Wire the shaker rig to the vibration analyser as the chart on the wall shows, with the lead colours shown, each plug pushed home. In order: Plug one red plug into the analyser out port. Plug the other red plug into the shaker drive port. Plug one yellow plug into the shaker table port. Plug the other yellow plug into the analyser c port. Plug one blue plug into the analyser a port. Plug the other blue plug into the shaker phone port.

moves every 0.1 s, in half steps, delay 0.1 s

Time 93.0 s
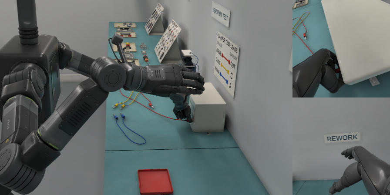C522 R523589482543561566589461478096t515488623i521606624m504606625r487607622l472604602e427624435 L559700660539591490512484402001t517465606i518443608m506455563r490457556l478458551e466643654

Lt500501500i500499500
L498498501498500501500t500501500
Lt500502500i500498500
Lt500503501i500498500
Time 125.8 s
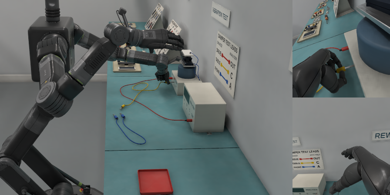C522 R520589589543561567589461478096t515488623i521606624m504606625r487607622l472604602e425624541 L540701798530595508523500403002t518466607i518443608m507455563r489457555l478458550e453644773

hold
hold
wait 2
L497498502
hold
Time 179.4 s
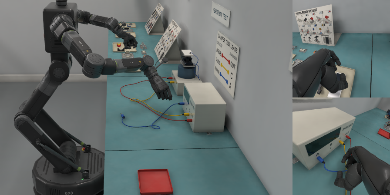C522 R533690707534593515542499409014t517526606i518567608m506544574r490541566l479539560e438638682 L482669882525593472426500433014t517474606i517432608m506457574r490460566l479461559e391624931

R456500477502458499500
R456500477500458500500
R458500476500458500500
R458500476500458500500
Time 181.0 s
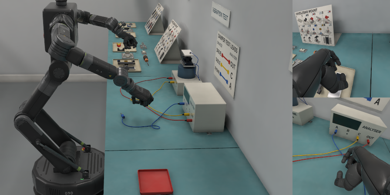C522 R499692691500593538600501499014t517526606i518567608m506544574r490541566l479539560e408611661 L481669882525593472426500433014t517474606i517432608m506457574r490460566l479461559e391624931

R464500484502458499500
R468500486500464500500
R476498491500474500500
R485498493500484500500
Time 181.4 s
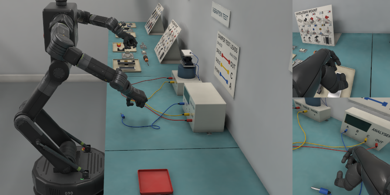C522 R492692687491592537597500525014t517526606i518567608m506544574r490541566l479539560e407610660 L481669882525593472426500433014t517474606i517432608m506457574r490460566l479461559e391624931

R494498499
hold
hold
hold
hold
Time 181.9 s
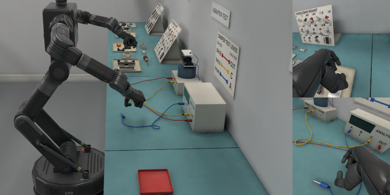C522 R490692686488592536595500532014t517526606i518567608m506544574r490541566l479539560e407610660 L481669882525593472426500433014t517474606i517432608m506457574r490460566l479461559e391624931

hold
R500500503
hold
hold
R501498502
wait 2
B492500500
B479500500
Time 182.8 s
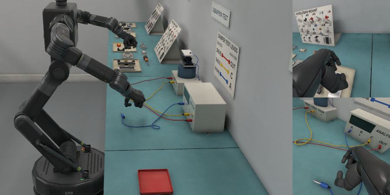C522 R490692687488592536595500532014t517526606i518567608m506544574r490541566l479539560e407610660 L481669882525593472426500433014t517474606i517432608m506457574r490460566l479461559e391624931

B467500500
B461500500
R490496500500500500500 B464500500
B476500500
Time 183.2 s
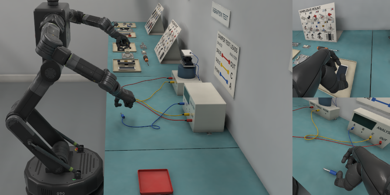C522 R474692685488592536595500532014t517526606i518567608m506544574r490541566l479539560e394609659 L466668880526593472426500433014t517474606i517432608m506457574r490460566l479461559e378623930

hold
R520504503
hold
hold
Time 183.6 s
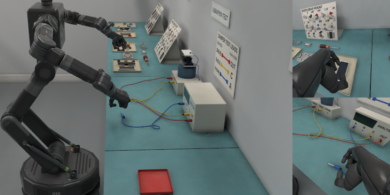C522 R472692685487592536595500532014t517526606i518567608m506544574r490541566l479539560e388611659 L464669880525593472426499433014t517474606i517432608m506457574r490460566l479461559e373625929

hold
hold
hold
hold
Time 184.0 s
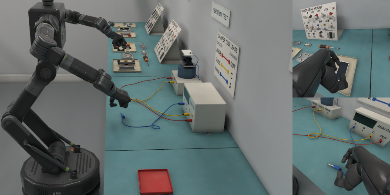C522 R471692685488592536595500532014t517526606i518567608m506544574r490541566l479539560e388610659 L463669880525593472426500433014t517474606i517432608m506457574r490460566l479461559e373624929

hold
R509512506
R513528511
R522550516
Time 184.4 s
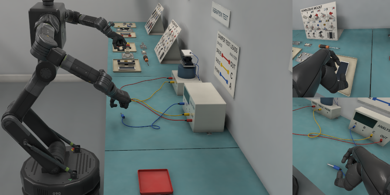C522 R472694685488592536595500532014t517526606i518567608m506544574r490541566l479539560e389611659 L463669880525593472426500433014t517474606i517432608m506457574r490460566l479461559e373624929

R526564518
R520564517
R511554512
R503538508
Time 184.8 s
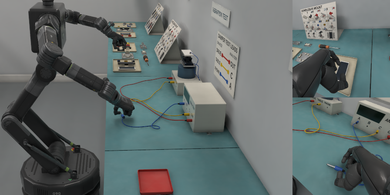C522 R476706688487592537595500532014t517526606i518567608m506544574r490541566l479539560e394621662 L463669880525593472426500433014t517474606i517432608m506457574r490460566l479461559e373624929

R499528506
R500514503
hold
hold
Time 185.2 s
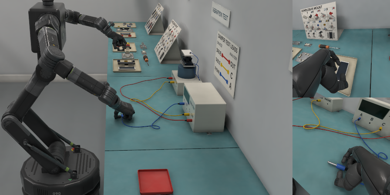C522 R476710689488592536595500532014t517526606i518567608m506544574r490541566l479539560e396625663 L463669880525593472426500433014t517474606i517432608m506457574r490460566l479461559e373624929

Rt500503500i500497500
Rt500505500i500495500
hold
Ri500495500
Ri501495500
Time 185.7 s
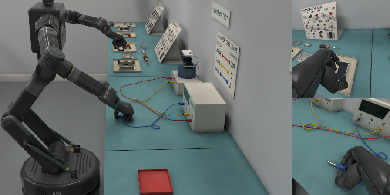C522 R476710689488592536595500532008t518530606i518563608m506544574r490541566l479539560e396625663 L463669880525593472426500433014t517474606i517432608m506457574r490460566l479461559e373624929

Rt500502500i501495500
Rt500503500i501495500
Rt500504500i500495500
Rt501505498i501495497m500500499r500500499l500500499
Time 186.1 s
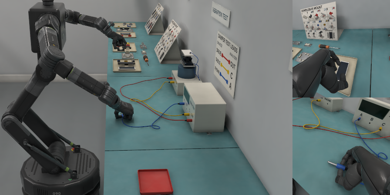C522 R476710689488592536595500532003t518532606i519558608m506544574r490541566l479539560e396625663 L463669880525593472426500433014t517474606i517432608m506457574r490460566l479461559e373624929

Rt501512494i502489493m500500497r500500497l501500497
R498500501t502517490i504484488
R498488501t501512494i502488493m500500497r500500497l501501497
R500476500t501509497i502491496m500500497r500500497l501501497
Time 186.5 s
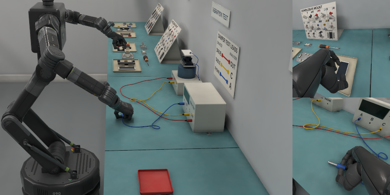C522 R476711689487592536595500532001t518534605i519557607m507544572r490541563l479539557e396625663 L463669880525593472426500433014t517474606i517432608m506457574r490460566l479461559e373624929

R501458502t501507497i501492496m500500497
R501444502m500500497r500500497l500500498
R501436502m500500497l500500498
R501440502m500500497r500501497l500500498
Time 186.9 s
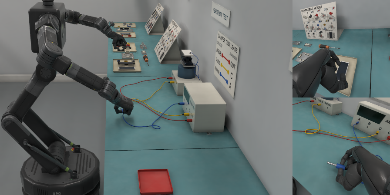C522 R476702689488592536595500532001t518534606i520557608m507544568r490541560l479540554e394620661 L463669880525593472426500433014t517474606i517432608m506457574r490460566l479461559e373624929

R501452502
R500466500m500500497r500501498l500501499
R500482500
R500492500
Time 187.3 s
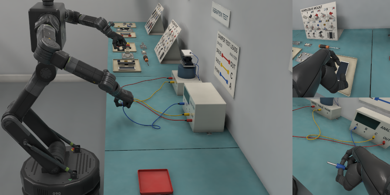C522 R476694689488592536595500532001t518534606i519557608m507544564r490541557l479540552e392615660 L463669880525593472426500433014t517474606i517432608m506457574r490460566l479461559e373624929

Rm500501499r499501499l500501499
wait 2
B502503500
B510512500
B520525500
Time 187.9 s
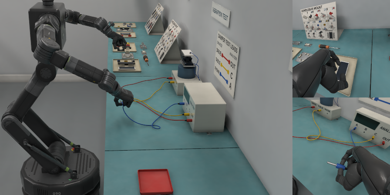C522 R476693689488592536595500532002t518534606i519557608m507545563r490542556l478542551e392615660 L463669880525593472426500433014t517474606i517432608m506457574r490460566l479461559e373624930

B528535500
B533540500
B532539500
B527533500
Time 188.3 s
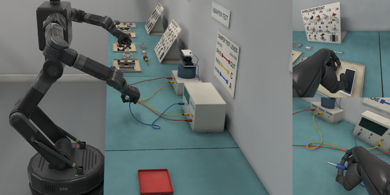C522 R486693705488592536595500532002t518534606i519557608m507545563r490542556l478542551e402615675 L473669896525593472426500433014t517474606i517432608m506457574r490460566l479461559e382624944

B519523500
B508510500
hold
hold
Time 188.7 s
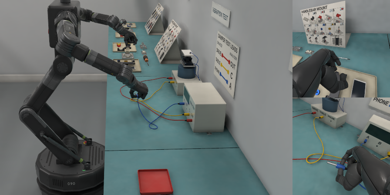C522 R495693717487593536595501532002t518534606i519557608m507545563r490542556l478542551e409614686 L481670907525593471426499433014t517474606i517432608m506457574r490460566l479461559e390624956

hold
hold
hold
hold
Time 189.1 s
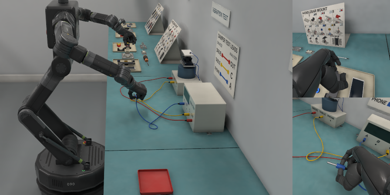C522 R493693715488592536595500532002t518534606i519557608m507545563r490542556l478542551e409615686 L480668905525593472426500433014t517474606i517432608m506457574r490460566l479461559e390624955

hold
hold
R503498508501506502500
R507498517501512502500
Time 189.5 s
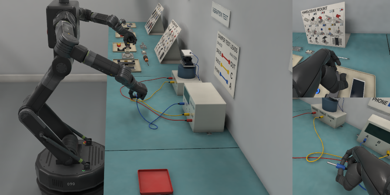C522 R493693715488592536595500532002t518534606i519557608m507545563r490542556l478542551e409615686 L480669906525593472426500433014t517474606i517432608m506457574r490460566l479461559e390624955

R512500531502522503500
R518500539502530506500
R523500548503536508500
R523498552505538506500
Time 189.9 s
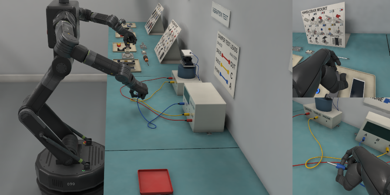C522 R496694720490592539598503519002t518534606i519557608m507545563r490542556l478542551e409614686 L480669906525593472426500433014t517474606i517432608m506457574r490460566l479461559e390624955

R523498552505540506500
R523498552505540506500
R523498552505540506500
R523500552505540506500t502508496i501492496r500501500
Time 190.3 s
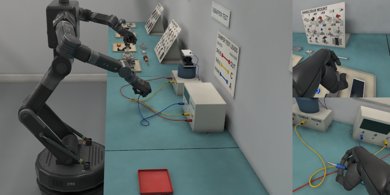C522 R501694731497590544599507493002t518534606i519557608m507545563r490542556l478542551e411616687 L480669906525593472426500433014t517474606i517432608m506457574r490460566l479461559e390624955

R525500551505540506500
R523500552505540506500
R523500552503542508500
R525498554503542508500
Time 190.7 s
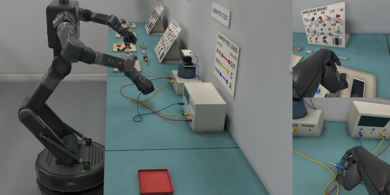C522 R505694741504588546594513467002t518534606i520557608m507545563r490543556l478542551e416621689 L480669906525593472426500433014t517474606i517432608m506457574r490460566l479461559e390624955

R526498553505542506500i501491495
R525498554505540506500
R523500552506540508500
R523500555506540508500
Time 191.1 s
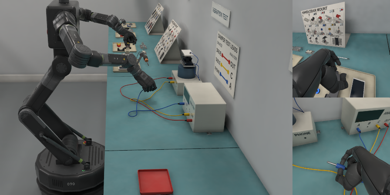C522 R510694752513588546580518443002t519534606i520557608m507545563r490543556l478542551e424631695 L480669906525593472426500433014t517474606i517432608m506457574r490460566l479461559e390624955

R523500552503540508500e554538550
R523500555503540508500
R523500555503540508500
R522500553505540506500
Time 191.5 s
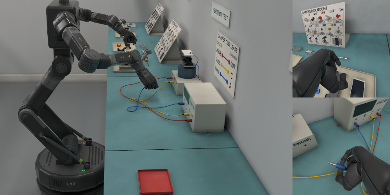C522 R515694763521587544560524424002t519534606i520557608m507545563r490543556l478542551e434639705 L480669906525593472426500433014t517474606i517432608m506457574r490460566l479461559e390624955

R523500552505540506500
R527502550505540506500
R534508547504540509500
R544514537504538509500
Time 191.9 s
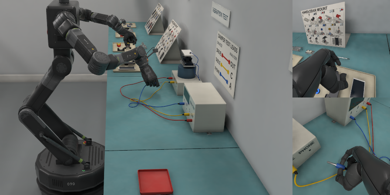C522 R521694773529587540536529411002t519534606i520557608m507545563r490543556l478542551e444646719 L480669906525593472426500433014t517474606i517432608m506457574r490460566l479461559e390624955

R554520527503538508500e548506579
R561524515504534505500
R550522508502526503500t501509495i500490494
R534516502502518503500t501511495i501488493
